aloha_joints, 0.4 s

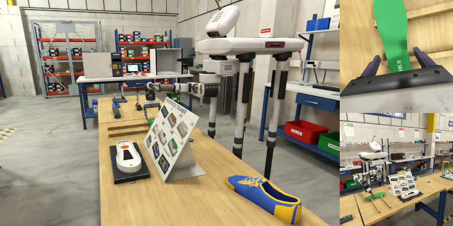R joints 104 81 -87 114 -73 93 -80, 544 -240 65, -1 41 -91, 100 2 0, 92. Torso joints 655. Base. Camera 901 1154 513, -31 -91 -28, -94 33 -1
[1.816, 1.419, -1.517, 1.988, -1.270, 1.618, -1.398, 0.83, 0.655, 0.000, 0.000, 0.000]

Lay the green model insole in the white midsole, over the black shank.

[1.820, 1.388, -1.568, 2.012, -1.318, 1.586, -1.391, 0.83, 0.655, 0.000, 0.000, 0.000]
